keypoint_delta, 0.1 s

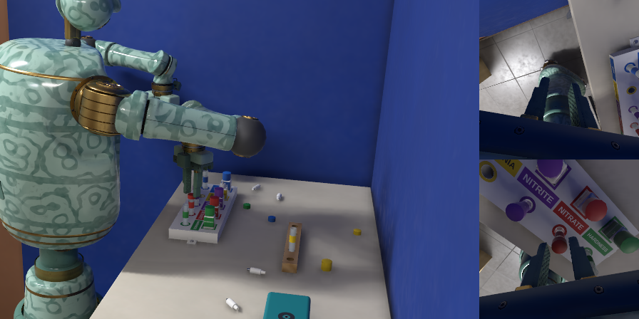R -98 634 1639, 0 100 0, 73 1 -69, 28. L -218 555 1944, -1 100 0, 77 1 -64, 28. Base. Camera 731, 2 31 95, 100 -5 0

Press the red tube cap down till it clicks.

R494494506501501497501500497 L500500500 B500500500
